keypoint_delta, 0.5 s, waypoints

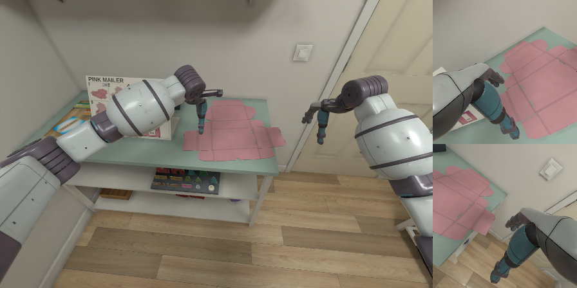R 409 517 569, 0 99 -11, -2 11 99, 119, tips 21 -14 152, 30 130 154, 6 130 155. L -67 525 634, 1 99 -11, 3 -11 -99, 119, tips 21 14 152, 30 -130 154, 6 -130 154. Base. Head 6 47. Camera 1484, 0 73 68, 100 0 0

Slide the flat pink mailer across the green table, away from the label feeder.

R402567632510496496498502495t500500500i500500500 L446560553506498495496503494 B500500500
